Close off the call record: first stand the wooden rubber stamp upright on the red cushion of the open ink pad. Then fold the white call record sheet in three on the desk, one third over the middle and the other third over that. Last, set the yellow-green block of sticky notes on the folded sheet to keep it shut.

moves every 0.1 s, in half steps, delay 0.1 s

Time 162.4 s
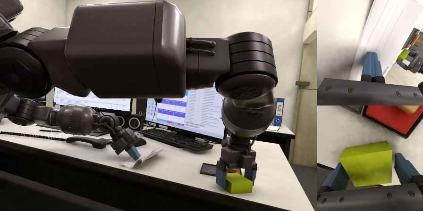C505 R567574422501600501596499530094e537492348 L487576471570570490569429490000e367539478

R500500500500500500460
hold
hold
R500500500500500500460
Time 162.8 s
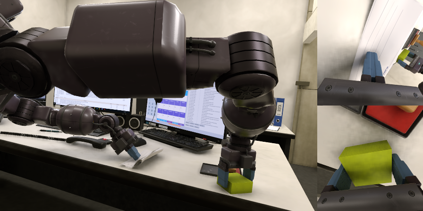C505 R567573422501600501596499529076e537491348 L487576471570570490569429490000e367539478

R500500500500500500490
R500500500500500500490
R500500502500500500490
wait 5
R500490500
R498476500
R496452503
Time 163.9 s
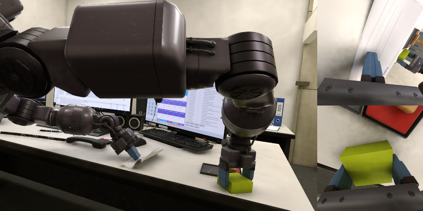C505 R567573422501600501596499529076e537491348 L487576471570570490569429490000e367539478

R489436508500502500500
R475434521500508500500
R458450534500518500500
R438470550498528500500
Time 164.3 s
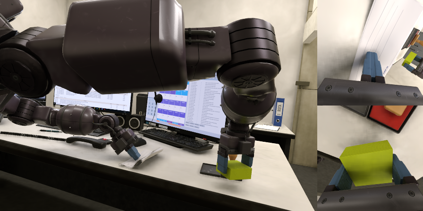C505 R565562424501600501596499527076e536486347 L487576471570570490570429490000e367539478

R422488561498534500500
R413496569500536500500
R411500569500536500500e503528548
R411498569500536500500
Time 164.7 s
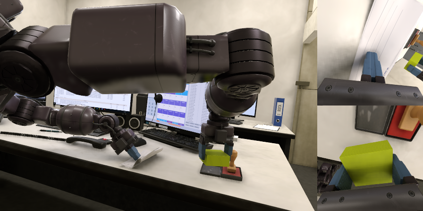C505 R550558435501600501600499505076e537490352 L487576471570570490569429490000e367539478

R411498571500534500500
R411500569500536502500
R411500569500536502500
R410500565502534500500
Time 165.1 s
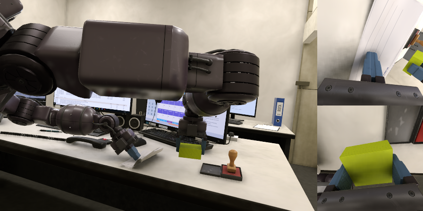C505 R532558449501600501598499480076e536497364 L487576471570570490569429490000e367539477

R410504563502528500500
R416512552500518500500
R426516540e485524554
R447514524
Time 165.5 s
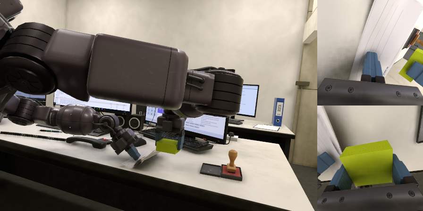C505 R514559462501600501592500461076e534505377 L487576471570570490569429490000e367538477

R468508514
R485504507
hold
hold
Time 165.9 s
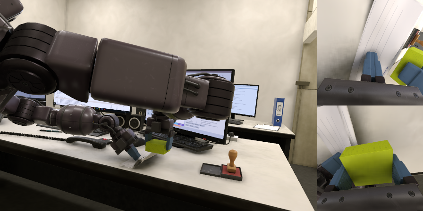C505 R506561466501600501592500461076e532507383 L487576471570570490569429490000e367539478

hold
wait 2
R504502497
hold
hold
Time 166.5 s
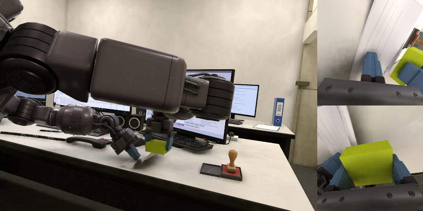C505 R506561465501600501592500461076e532507383 L487576471570570490569429490000e367539478

hold
R498502502
R498506502
R496510503 L498494500
R496512501 L494480503
